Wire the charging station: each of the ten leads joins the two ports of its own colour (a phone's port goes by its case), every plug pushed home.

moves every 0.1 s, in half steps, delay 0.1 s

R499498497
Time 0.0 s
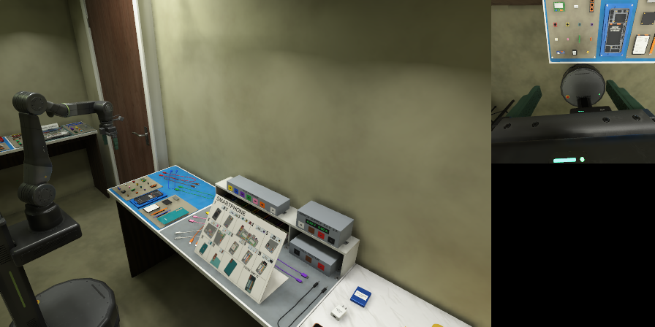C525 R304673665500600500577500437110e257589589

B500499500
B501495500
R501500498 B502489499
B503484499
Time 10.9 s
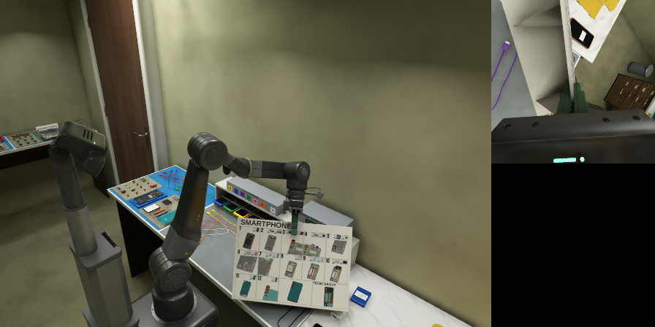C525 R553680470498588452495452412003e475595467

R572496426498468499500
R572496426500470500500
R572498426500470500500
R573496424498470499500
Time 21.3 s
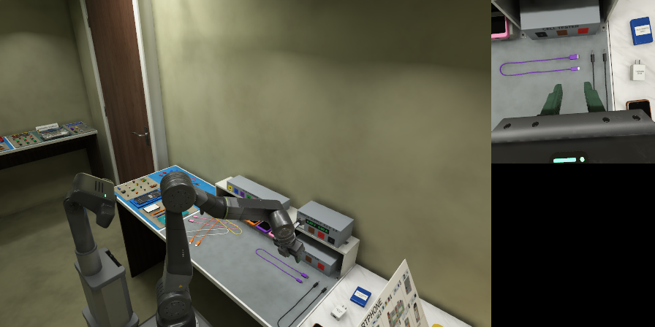C525 R552714481529591531572500431036e451621451

R498500499
R500504500500506500500
R501510503500514500500
R506518507497528501497
R509528510496542505500
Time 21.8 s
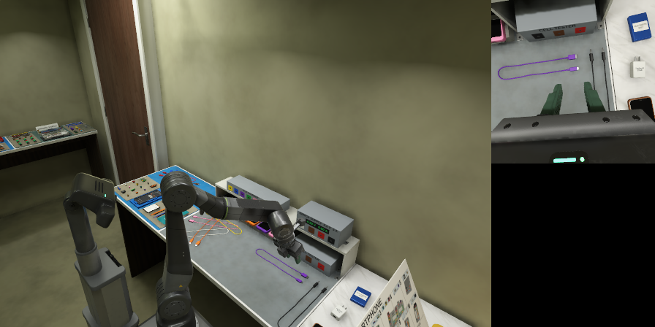C525 R553716481532591526564500423036e452621452

R510534513498550506500
R510538513498556506500
R512540514498560506497
R512540514498560506500
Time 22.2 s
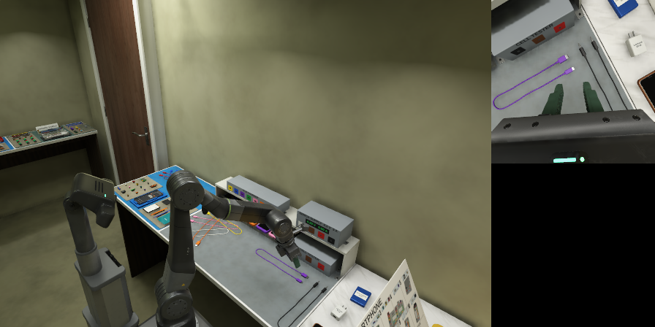C525 R555723484535593512533500405030e456622455

R512540512500560506500
R512540512500560506500
R512540514502560505497
R510540513502560505500
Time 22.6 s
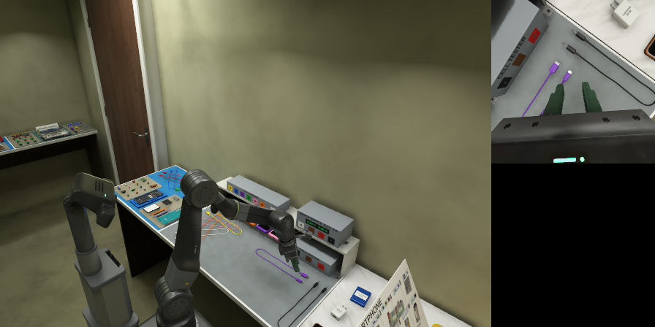C525 R558732487532595495487499401027e466625463

R511536511502558505500
R511534511502554505500
R509528510503546503497
R506524507503536503500
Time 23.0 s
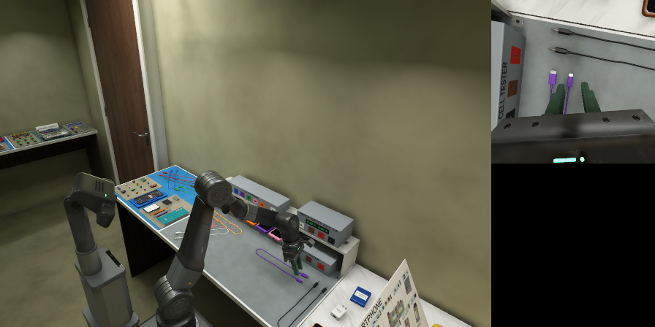C525 R561741490524596485447499415024e476630471

R502518505504526502500
R503510503502520501500
R501506503502512501500
hold
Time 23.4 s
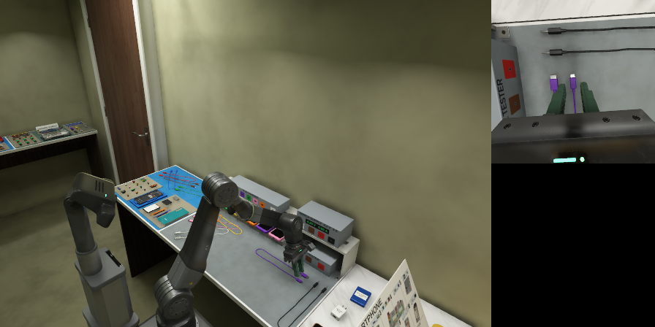C525 R562744491519597482432500427024e481633475

R498498499500500500500
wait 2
R496512498
R497526497
R499532497
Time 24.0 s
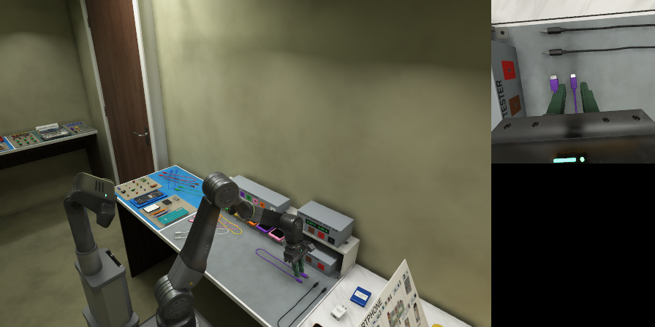C525 R562745491519597482432500427024e482633475

R499532497
R498526499
R498518499
R498508499
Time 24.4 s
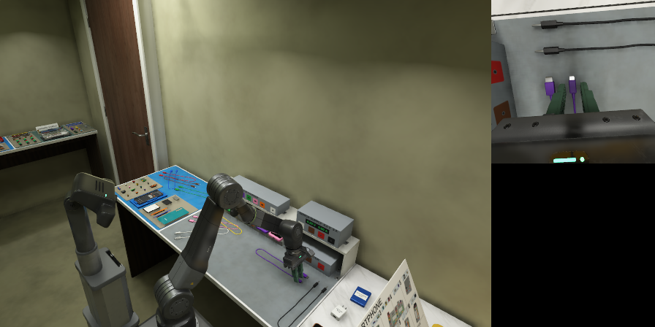C525 R562753491519597482432500427024e485636477

hold
hold
R498498499500500500476
hold
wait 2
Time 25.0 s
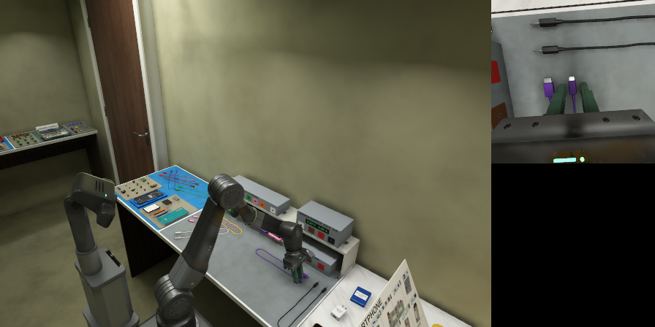C525 R562754491519597482432500427024e486636478

hold
hold
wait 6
R496476498
R494456504501496498500
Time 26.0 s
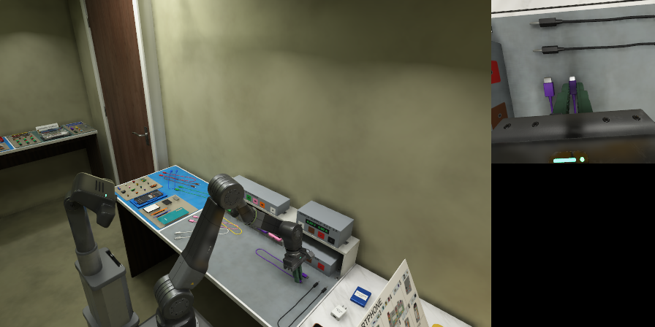C525 R562754491519597482432500427011e486636478

R478444527501480498500
R458442554500462500500
R444448572498450499500
R435462581498444499500
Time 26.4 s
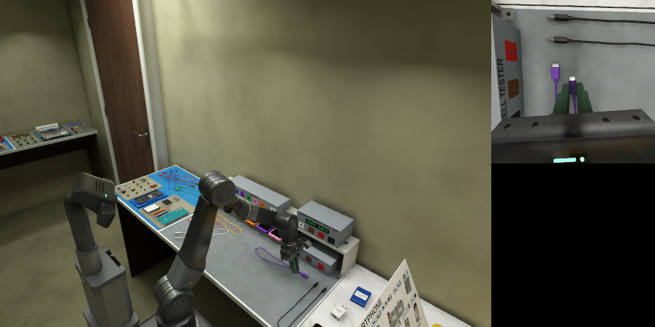C525 R557743497522596485444500417011e477631475

R434478585500442500500
R433490587502440501500
R433500587503440499500
R434506585501440498500
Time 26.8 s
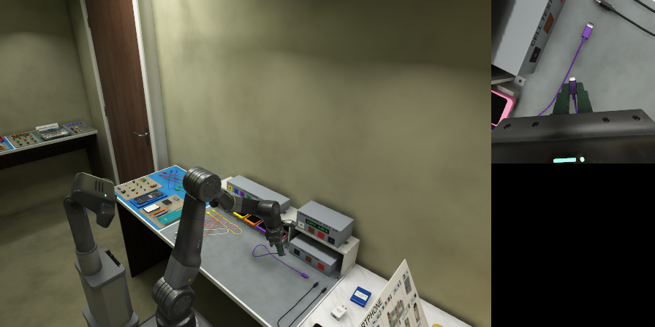C525 R543737515527596496485500401011e465627475

R434508585500440500500
R434506585502440501500
R434506585503440499500
R436508584503442499500
